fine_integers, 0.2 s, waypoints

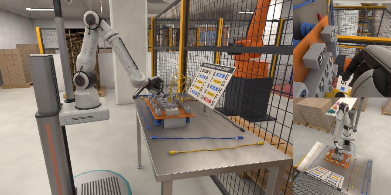R 584 -67 1036, 82 -10 -57, 21 97 13, 16, tips 24 40 155, 24 94 156, 9 62 105, -14 57 93, -30 56 84. Base. Camera 86 -1170 1368, 30 91 -28, 95 -32 -1
58350,-6661,103552,3073,21518,259,1643,2386,4007,15460,2414,9379,15638,898,6181,10542,-1393,5737,9330,-3038,5614,8376,0,0,0

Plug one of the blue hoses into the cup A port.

59621,-2292,103729,5699,22155,-28,1676,2380,4031,15407,2407,9334,15632,889,6197,10577,-1394,5737,9364,-2971,5522,8421,12,-23,-2
